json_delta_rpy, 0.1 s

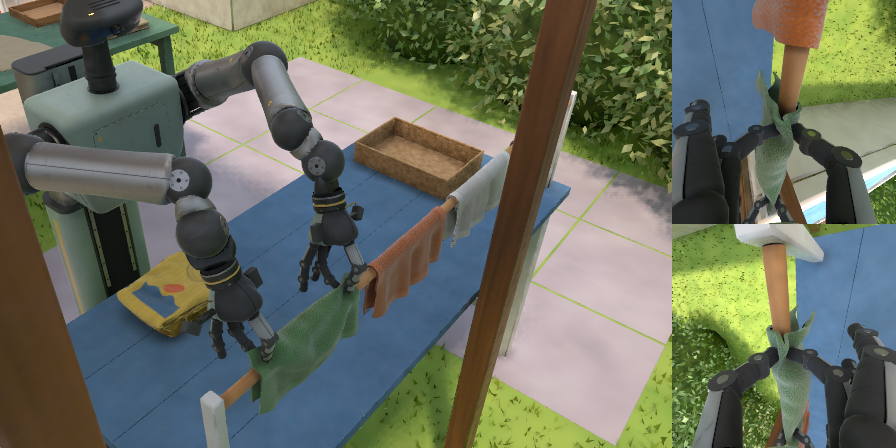R 743 -239 1105, 38 7 -92, -93 1 -38, 5, tips 0 -14 143, 23 78 145, 0 9 144, -23 78 145. L 748 -23 1102, 37 -20 -91, 93 5 37, 8, tips 0 15 143, 23 -87 141, 0 -11 143, -23 -77 145. Base. Camera 1248 -726 1908, -47 64 -61, 79 61 3

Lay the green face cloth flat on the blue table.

{"right": {"position": {"x": -0.3, "y": -0.4, "z": 1.3}, "grip": 0.00, "middle": {"middle_x": 0.0, "middle_y": -1.1, "middle_z": -0.2}}, "left": {"position": {"x": -0.2, "y": 0.2, "z": 0.7}, "grip": 0.00, "middle": {"middle_x": 0.0, "middle_y": 1.1, "middle_z": 0.6}}}
